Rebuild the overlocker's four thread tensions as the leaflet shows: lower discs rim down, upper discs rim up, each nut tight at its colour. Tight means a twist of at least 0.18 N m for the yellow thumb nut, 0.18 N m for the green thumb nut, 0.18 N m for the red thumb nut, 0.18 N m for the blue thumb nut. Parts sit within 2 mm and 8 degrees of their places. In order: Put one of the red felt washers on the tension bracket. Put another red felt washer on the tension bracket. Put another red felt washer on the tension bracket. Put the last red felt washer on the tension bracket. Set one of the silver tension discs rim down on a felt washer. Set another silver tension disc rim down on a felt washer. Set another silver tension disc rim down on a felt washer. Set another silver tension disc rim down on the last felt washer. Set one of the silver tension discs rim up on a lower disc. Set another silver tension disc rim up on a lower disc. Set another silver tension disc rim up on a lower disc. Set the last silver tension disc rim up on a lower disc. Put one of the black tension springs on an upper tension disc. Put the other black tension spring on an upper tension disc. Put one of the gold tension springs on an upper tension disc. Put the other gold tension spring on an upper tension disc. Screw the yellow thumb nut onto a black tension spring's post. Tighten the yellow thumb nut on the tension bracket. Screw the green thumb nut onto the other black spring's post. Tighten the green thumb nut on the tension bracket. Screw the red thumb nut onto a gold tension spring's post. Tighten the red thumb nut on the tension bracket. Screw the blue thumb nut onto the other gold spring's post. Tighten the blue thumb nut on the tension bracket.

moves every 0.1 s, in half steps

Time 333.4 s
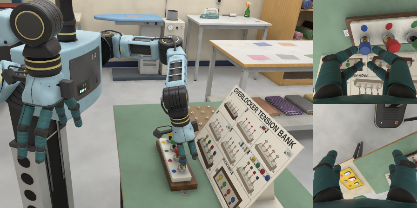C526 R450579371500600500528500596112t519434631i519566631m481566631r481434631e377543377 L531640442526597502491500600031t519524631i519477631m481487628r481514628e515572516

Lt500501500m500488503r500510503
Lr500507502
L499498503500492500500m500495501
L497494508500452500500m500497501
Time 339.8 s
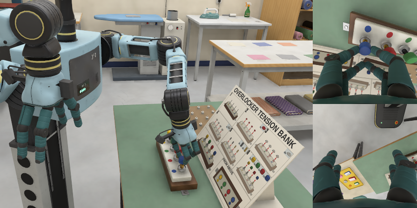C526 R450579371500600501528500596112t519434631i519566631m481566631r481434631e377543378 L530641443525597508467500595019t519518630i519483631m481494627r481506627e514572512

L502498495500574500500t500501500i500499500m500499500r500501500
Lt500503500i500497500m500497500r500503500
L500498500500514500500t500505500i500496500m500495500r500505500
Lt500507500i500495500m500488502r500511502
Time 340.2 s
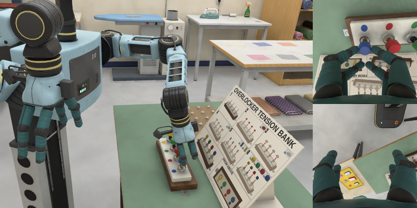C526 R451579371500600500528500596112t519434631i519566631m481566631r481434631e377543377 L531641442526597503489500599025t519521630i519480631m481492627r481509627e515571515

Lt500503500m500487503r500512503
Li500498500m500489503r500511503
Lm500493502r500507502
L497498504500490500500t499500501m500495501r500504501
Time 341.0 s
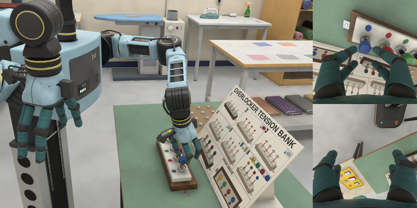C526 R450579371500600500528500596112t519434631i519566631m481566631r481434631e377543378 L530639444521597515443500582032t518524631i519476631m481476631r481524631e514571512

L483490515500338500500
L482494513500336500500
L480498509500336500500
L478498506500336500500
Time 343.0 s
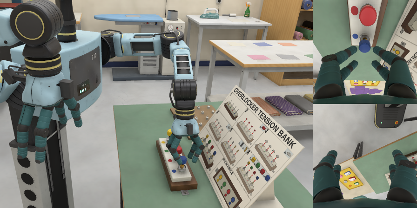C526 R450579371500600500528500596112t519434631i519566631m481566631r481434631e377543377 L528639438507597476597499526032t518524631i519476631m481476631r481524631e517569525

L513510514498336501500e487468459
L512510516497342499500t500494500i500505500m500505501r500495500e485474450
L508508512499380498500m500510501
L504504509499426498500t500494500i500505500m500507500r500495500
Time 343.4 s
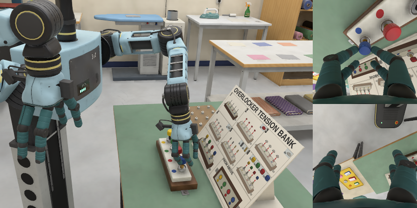C526 R450579371500600500528500596112t519434631i519566631m481566631r481434631e377543377 L530640440523597489546500589025t518520631i519479631m481480632r481521631e515564519

Lt500494500i500505500m500506500r500495500
L500498504500486500500t500499500i500505500r500495500
Lt500496499i500504499m500504499r500497499
L498500501500506500500t500492496i500512495m500511495r500491496
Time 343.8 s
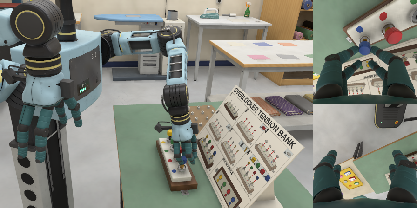C526 R450579371500600500528500596112t519434631i519566631m481566631r481434631e377543377 L531641440524597492532500595022t518518632i519481632m481486631r481516631e515564518

L495500498500550500500t500487494i500519492m500517492r500485493
L492500493500598500500t500486494i500520491m500516492r500484493
L487498491498636501500t500486495i500520492m500511495
L482498491498654501500m500508496
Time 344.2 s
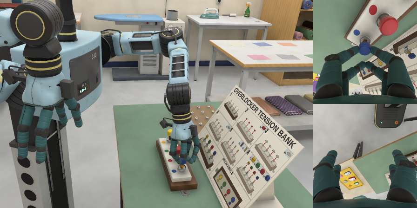C526 R451579371500600501528500596112t519434631i519566631m481566631r481434631e377543377 L529641438517597482573500568019t518517631i519482631m481496627r481507627e516566521

L480498494498662501500
L479498497499664498500
L479496501497666499500
L478496506498666501500
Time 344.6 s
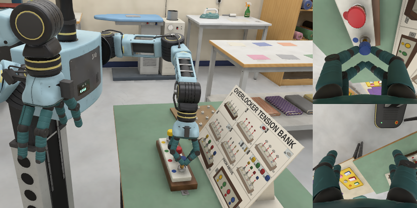C526 R450579371500600500528500596112t519434631i519566631m481566631r481434631e376543378 L526641437496597475599500486019t518517631i519482631m481496627r481507627e517572526

L479498512498666501500
L481498516498666501500
L484498518498666501500
L488498521498666501500
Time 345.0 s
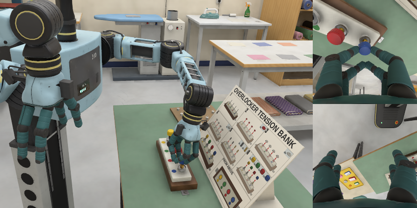C526 R450579371500600500528500596112t519434631i519566631m481566631r481434631e376543378 L523641439479597485560501420019t518517631i519482631m481496627r481507627e517577521

L493498523498666501500
L498498523500664500500
L502498523500664500500
L506498522500664500500
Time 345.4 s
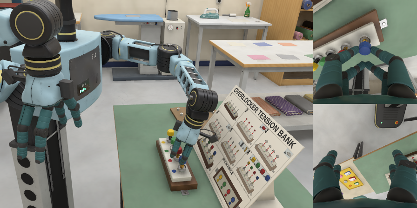C526 R450579371500600500528500596112t519434631i519566631m481566631r481434631e377543378 L523641443476597509464500407019t518517631i519482631m481496627r481507627e514579512

L509498520500666500500
L512498516500666500500
L517498512500666500500
L518498509500666500500
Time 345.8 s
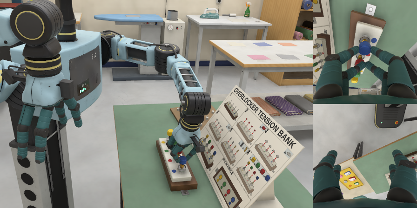C526 R450579371500600500528500596112t519434631i519566631m481566631r481434631e377543378 L525641445489597523409500459019t518517631i519482631m481496627r481507627e511577506

L520498504500664500500
L518498500500664500500
L517498494500664500500
L515498490500666500500
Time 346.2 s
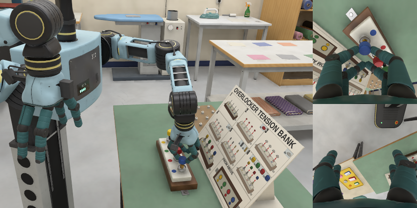C526 R450579371500600500528500596112t519434631i519566631m481566631r481434631e377543377 L528641445512597523411500546019t518517631i519482631m481496627r481507627e512574508

L512498488500666500500e515478537
L508498485500658500500t500490496i500515494m500506497r500494497e514476540
L504498489502618499500t500497499i500505498m500502499r500498499e510482531
L501498493500572500500t500501500i500499500m500499500r500501500e507494519
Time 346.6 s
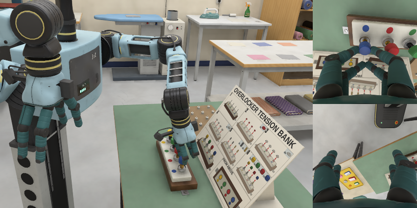C526 R450579371500600500528500596112t519434631i519566631m481566631r481434631e377543377 L531641442525597505481500598020t518518631i519482631m481495627r481508627e514571514

L499498498500534500500t500503500i500497500m500497500r500503500
Lt500505500i500495500m500495500r500505500
Lt500507500i500493500m500487502r500510502
Lt500504500i500496500m500486503r500511503
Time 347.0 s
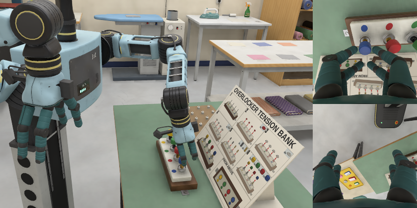C526 R450579371500600500528500596112t519434631i519566631m481566631r481434631e377543377 L531641442525597503490500600032t518524631i519476631m481487628r481515628e515571515

Li500499500m500488503r500510503
Lt500499500m500492502r500507502
L498498505500492500500
L497494508500450500500m500497501
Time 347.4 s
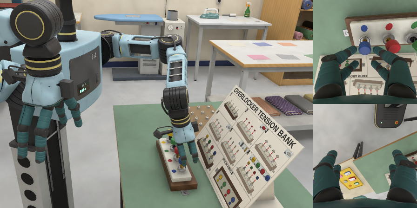C526 R450579371500600500528500596112t519434631i519566631m481566631r481434631e377543377 L531641442525597503489500599032t518524631i519476631m481478630r481522631e515571515

L495488513500402500500
L490486516499364498500r500501500
L486486518499346498500
L483490515499340498500
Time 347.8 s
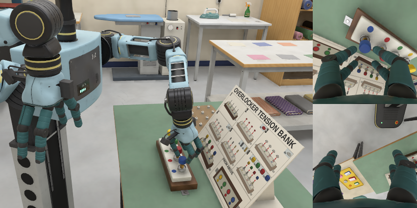C526 R450579371500600500528500596112t519434631i519566631m481566631r481434631e377543377 L529639444517597519427500568032t518524631i519476631m481476631r481524631e513571510

L482494513500338500500
L480498509502338499500
L480500505502336499500
L479500501500336500500
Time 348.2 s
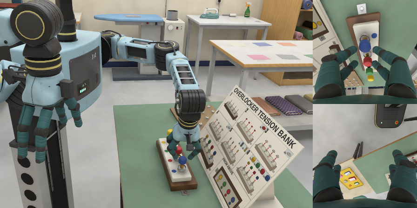C526 R450579371500600500528500596112t519434631i519566631m481566631r481434631e377543377 L526639445496597525401500486032t518524631i519476631m481476631r481524631e511574506

L480498496500336500500
L483498492500336500500
L486498489500336500500
L490498487500336500500
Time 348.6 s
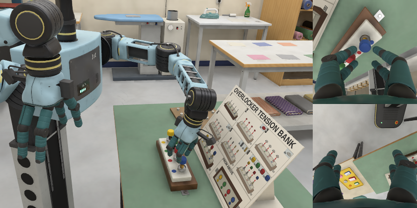C526 R450579371500600500528500596112t519434631i519566631m481566631r481434631e377543378 L523639444480597515440500420032t518524631i519476631m481476631r481524631e512577509

L493500486500336500500
L497498484499336503500e522494556
L501498484499336503500e518486558
L504498485499336503500e516482557
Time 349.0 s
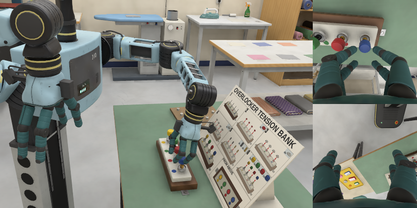C526 R450579371500600501528500596112t519434631i519566631m481566631r481434631e377543378 L523639440476597491535500406032t518524631i519476631m481476631r481524631e516576517

L507498488499336503500e513480551
L511498490498336501500e510478544
L514498493498336501500e505466533
L516498497498336501500e500460520
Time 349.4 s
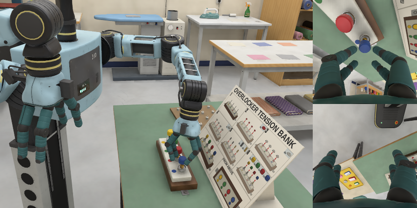C526 R450579371500600501528500596112t519434631i519566631m481566631r481434631e377543377 L525639438490597477591500458032t518524631i519476631m481476631r481524631e517573525

L515498499498336501500e496458502
L515502504498336501500e493460490
L517506508498336501500e490464474
L515508513498336501500
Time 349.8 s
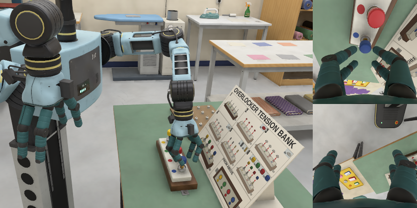C526 R450579371500600500528500596112t519434631i519566631m481566631r481434631e377543377 L529640438513597479585500553032t518524631i519476631m481476631r481524631e516566524

L514510516497344499500t500494500i500506500m500506500r500494500
L509508514499382498500t500488500i500512500m500512500r500488500
L504504509499426498500t500488500i500512500m500512500
L501500506t500498499i500504499m500504499r500497499
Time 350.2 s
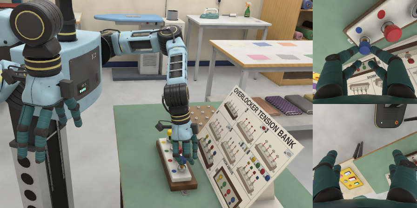C526 R450579371500600500528500596112t519434631i519566631m481566631r481434631e377543377 L530641440524597490538500592021t518518632i519481632m481486631r481514631e515563519

Lt500491495i500516493m500511494r500489494
Lt500483491i500527486m500520488r500480488
L499500503500498500500t500480490i500530483m500523486r500476486
Lt500479490i500532483m500519489r500481489
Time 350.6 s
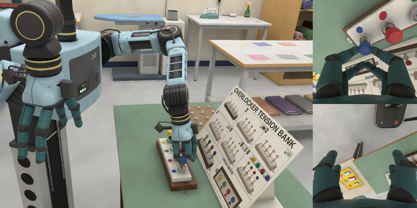C526 R451579371500600500528500596112t519434631i519566631m481566631r481434631e377543377 L531641440524597491535500594018t518517630i519483631m481495626r481506626e514563518

Lt500479491r500483491
hold
Lm500517490
L498498501500508500500
L495498498500548500500
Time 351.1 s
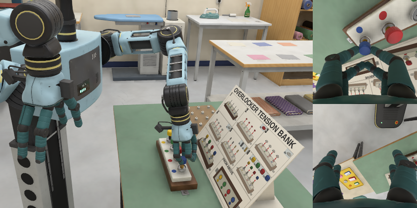C526 R450579371500600500528500596112t519434631i519566631m481566631r481434631e377543377 L530641440524597490537500593018t518517630i519483631m481495626r481506626e515563518

L492498493500594500500
L487498491500632500500
L485498492500650500500
L482498495500656500500
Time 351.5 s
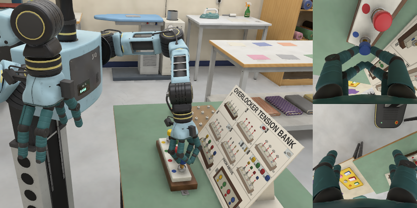C526 R451579371500600501528500596112t519434631i519566631m481566631r481434631e377543377 L529641438512597478587500550018t519517630i519483631m481495626r481506626e516566523

L479498499500658500500
L479498503498660501500
L478498506498660501500
L481498511498660501500
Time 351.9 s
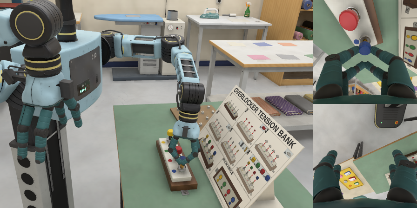C526 R450579371500600500528500596112t519434631i519566631m481566631r481434631e376543378 L525641438491597477594501466018t518517630i519483631m481495626r481506626e517573525

L482498513497660499500
L484498518497660499500
L487498519498660501500
L492498521500660500500
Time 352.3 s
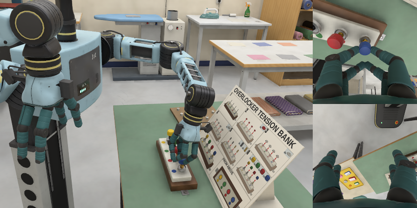C526 R450579371500600500528500596112t519434631i519566631m481566631r481434631e376543378 L523641440477597489545500411018t518517630i519483631m481495626r481506626e516577520

L495498522500660500500
L500498522500660500500
L504498522500660500500
L509498520500660500500
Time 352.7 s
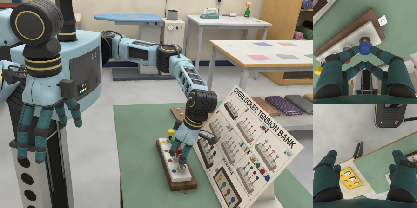C526 R450579371500600500528500596112t519434631i519566631m481566631r481434631e377543378 L523641443478597513451500413018t519517630i519483631m481495626r481506626e513578510

L512498516500658500500
L515498513500658500500
L516498510500658500500
L519498507500660500500
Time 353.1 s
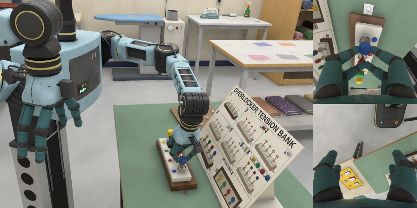C526 R450579371500600500528500596112t519434631i519566631m481566631r481434631e377543377 L526641445495597525402500480018t519517630i519483631m481495626r481506626e511577506

L517498503500658500500
L515498499502642499500
L512498497502622499500
L509498496500608500500e508482516
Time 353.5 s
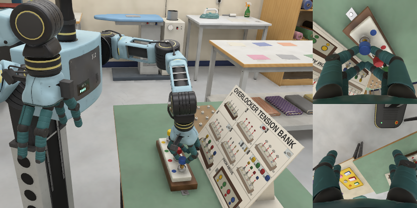C526 R450579371500600500528500596112t519434631i519566631m481566631r481434631e377543377 L529641445514597522415500552018t519517630i519483631m481495626r481506626e512574508

L508498494500600500500e508480521
L506498493500598500500
L506498493500592500500
L505496496500568500500
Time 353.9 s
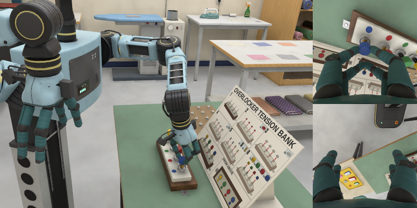C526 R450579371500600500528500596112t519434631i519566631m481566631r481434631e377543377 L530641443523597512452500588018t520516630i519483631m481495626r481506626e513571511

hold
hold
Li501532482
L499498503
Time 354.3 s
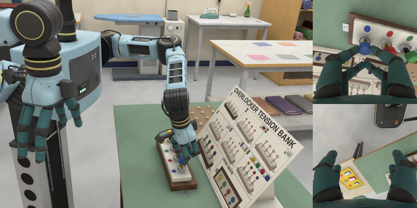C526 R450579371500600500528500596112t519434631i519566631m481566631r481434631e377543377 L530641443524597510462500593018t520516630i519483631m481495626r481506626e514571513

hold
Lt499485494i501525488m500513493r500487493
Lt500495498i500509497m500505498r500495498
Lt500501500i500499500m500499500r500501500
Lt500503500i500497500m500497500r500503500
L499498503t500505500i500495500m500495500r500505500
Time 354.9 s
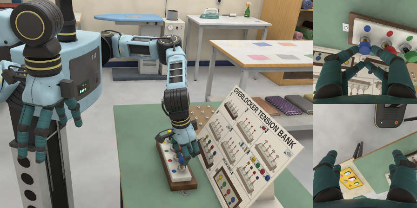C526 R450579371500600500528500596112t519434631i519566631m481566631r481434631e377543377 L530641443524597510462500593024t520519630i519480631m481493627r481508627e514571513

Lt499507500i500494499m500488502r500511502
Li500496499m500487503r500512503
Lt499502501i500498500m500488503r500511503
Lr500508502
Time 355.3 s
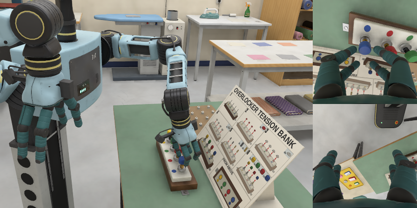C526 R450579371500600500528500596112t519434631i519566631m481566631r481434631e377543377 L531641443524597509462500593034t519525631i519475631m481480630r481520630e514571513

L499498503m500495502
L499496503t499506500i500494500m500491501r500510501
L499486503t499518500i500482500m500480501r500520501
L497472504m500481500r500519501
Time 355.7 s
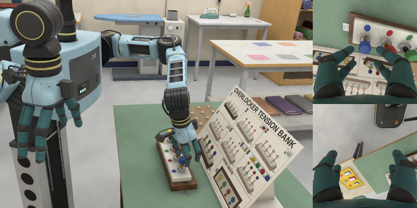C526 R450579371500600500528500596112t519434631i519566631m481566631r481434631e377543377 L531640443524597509462500593045t519531631i519470631m481471631r481529631e514571513

L495450504
L492432511499500503500
L485418520499500507500
L478412533496500511500
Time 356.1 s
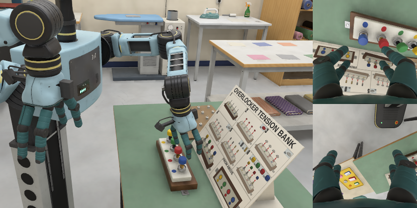C526 R450579371500600501528500596112t519434631i519566631m481566631r481434631e377543377 L529630445522597509462500593068t518542631i519458631m481458631r481542631e514566515

L471406542494500516500
L466404549492500520500
L466412549494500520500
L470426543495500518500
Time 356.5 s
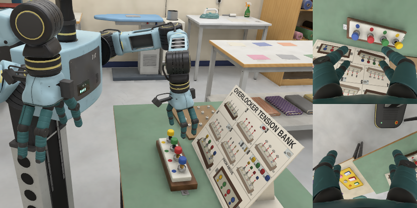C526 R450579371500600501528500596112t519434631i519566631m481566631r481434631e377543377 L524616451513599504463501593069t518542631i519458631m481457631r481543631e515561525

L476444533498500514500
L482460524498500510500
L489476514
L494488510
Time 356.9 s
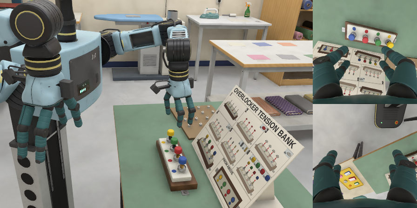C526 R450579371500600501528500596112t519434631i519566631m481566631r481434631e377543377 L521609454508600503463500593069t518542631i519458631m481457631r481543631e516559529

hold
hold
hold
hold
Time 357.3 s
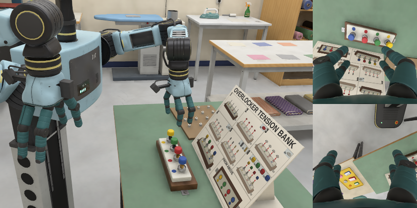C526 R450579371500600500528500596112t519434631i519566631m481566631r481434631e377543377 L521609455508600503463500593069t518542631i519458631m481457631r481543631e516558530

hold
hold
hold
hold
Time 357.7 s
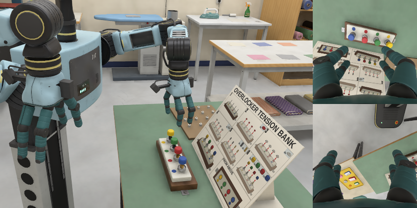C526 R450579371500600500528500596112t519434631i519566631m481566631r481434631e377543377 L521609455508600503463500593069t518542631i519458631m481457631r481543631e516558530

done
